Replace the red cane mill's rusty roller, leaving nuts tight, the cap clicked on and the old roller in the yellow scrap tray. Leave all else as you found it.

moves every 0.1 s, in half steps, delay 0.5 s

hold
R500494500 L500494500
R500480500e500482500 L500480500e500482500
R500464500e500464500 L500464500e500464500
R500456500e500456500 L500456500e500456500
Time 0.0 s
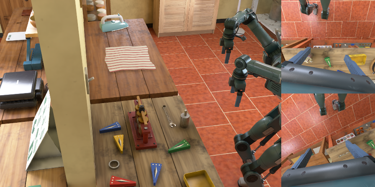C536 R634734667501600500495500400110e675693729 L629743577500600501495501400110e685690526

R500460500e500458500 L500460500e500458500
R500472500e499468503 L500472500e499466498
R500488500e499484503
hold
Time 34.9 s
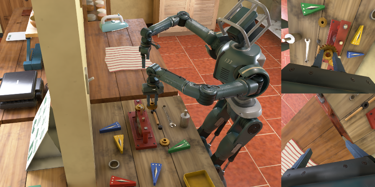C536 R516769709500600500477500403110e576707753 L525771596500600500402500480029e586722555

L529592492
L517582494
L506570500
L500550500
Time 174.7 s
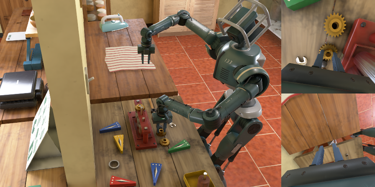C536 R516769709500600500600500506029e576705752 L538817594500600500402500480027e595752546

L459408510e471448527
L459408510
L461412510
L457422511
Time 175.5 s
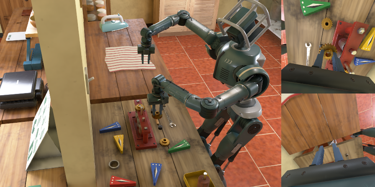C536 R516769709500600500600500506029e576705752 L530782596500600500402500481027e589736549

L461506510
L480510503
L493508498
hold
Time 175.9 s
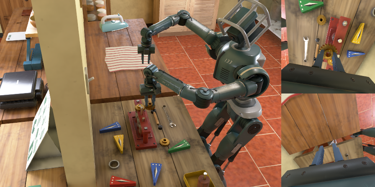C536 R516769709500600500600500506029e576705752 L519770599501600500402501481027e582729561

L500500500
hold
hold
hold
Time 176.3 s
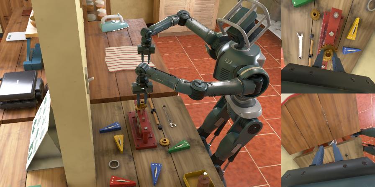C536 R516769709500600500600500506029e576705752 L509771601500600500402500481027e578727573

hold
L503502501
L503506501
L502512499
L500514500
L500514500
hold
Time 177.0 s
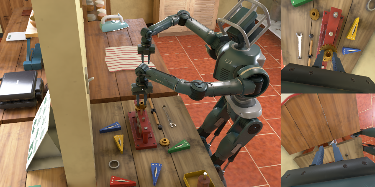C536 R516769709500600500600500506029e576705752 L509771601500600500402500481027e578728573

hold
hold
L500516500
L500536500
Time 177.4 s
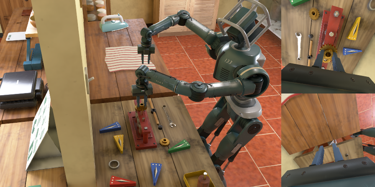C536 R516769709500600500600500506029e576705752 L509774601500600500402500481027e578729572

L500544500
L502540499
L500530500
L500522500
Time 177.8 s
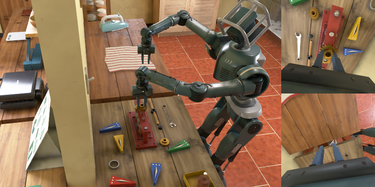C536 R516769709500600500600500506029e576705752 L509775601500600500402500481027e578730572

L500510500
hold
hold
hold
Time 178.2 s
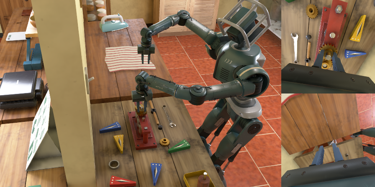C536 R516769709500600500600500506029e576705752 L509785601500600500402500481027e578734572

L501502502500500500518
hold
hold
hold
L499496498
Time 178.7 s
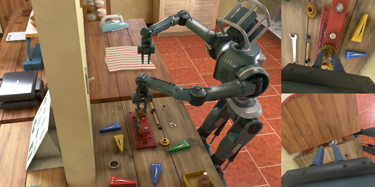C536 R516769709500600500600500506029e576705752 L509787601500600500402500481027e579736572

L499474498e496482501
L501450497e499466496
L512436492
L527438480
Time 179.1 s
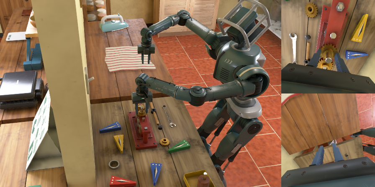C536 R516769709500600500600500506029e576705752 L509787601500600500402500481045e579736572

L541464466
L551496457
L557534452
L559558450
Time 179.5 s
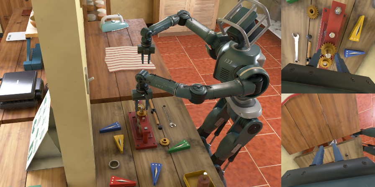C536 R516769709500600500600500506029e576705752 L510780601500600500402500481045e578732571

L559570450
L559572452
L556576455
L551582459e547530454
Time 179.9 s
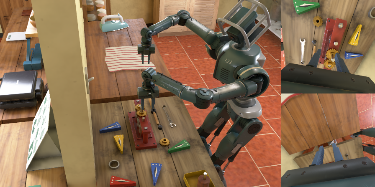C536 R516769709500600500600500506029e576705752 L519774593499600500402499481045e583730559

L543580466
L536574470
L528556477
L518536485
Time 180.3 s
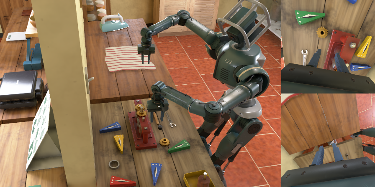C536 R516769709500600500600500506029e576705752 L532789582499600500402499480045e593739543

L508518493
hold
hold
hold
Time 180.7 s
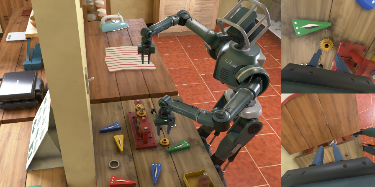C536 R516769709500600500600500506029e576705752 L541806575500600500402500480045e603745535

hold
L498516501
L498532501
L500536500
L500528500
L500514500
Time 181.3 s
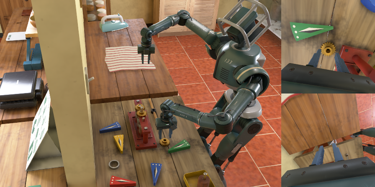C536 R516769709500600500600500506029e576705752 L542809573500600500402500480045e605747533

L500504500
hold
L500500500500500500460
L500500500500500500460
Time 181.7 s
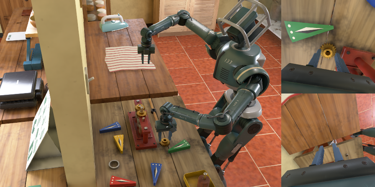C536 R516769709500600500600500506029e576705752 L542815573500600500402500480045e605750534

L500500500500500500460
L500500500500500500465
hold
hold
hold
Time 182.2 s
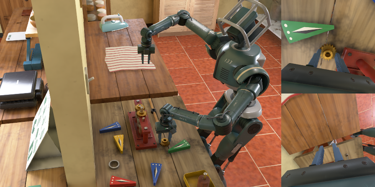C536 R516769709500600500600500506029e576705752 L542816574500600500402500480044e605750534

hold
L498474501
L494446502
L483418506
L476404511e477458508
L473400514e471456514
